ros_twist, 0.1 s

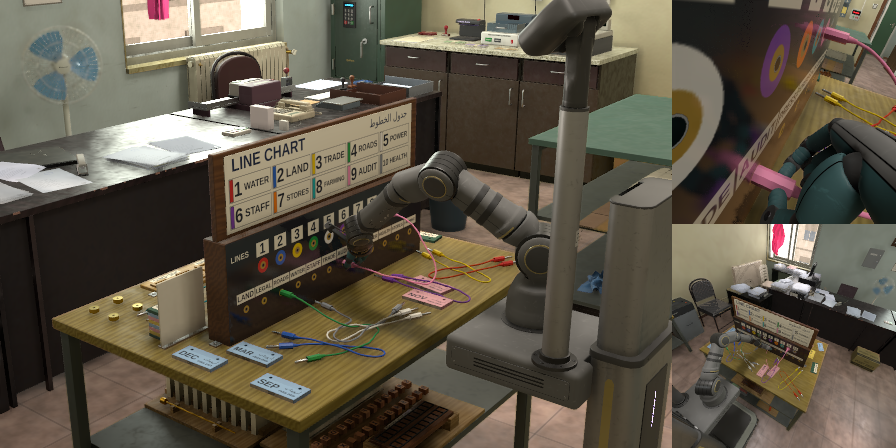R 615 -60 67, 52 -1 -86, -1 -100 0, 3, tips 13 27 90, 15 47 92, 5 38 53. Base. Camera -735 1706 942, 59 -74 -32, -79 -62 -1

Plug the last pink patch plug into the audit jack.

twist: {linear: {x: 0.000, y: 0.000, z: 0.000}, angular: {x: 0.00, y: 0.00, z: 0.00}}
gripper: {position: 0.000}
thumb: {thumb_x: 0.000, thumb_y: 0.000, thumb_z: 0.000}
index: {index_x: 0.000, index_y: 0.000, index_z: 0.000}
middle: {middle_x: 0.000, middle_y: 0.000, middle_z: 0.000}
cmd_vel: {linear: {x: 0.000, y: 0.000}, angular: {z: 0.00}}
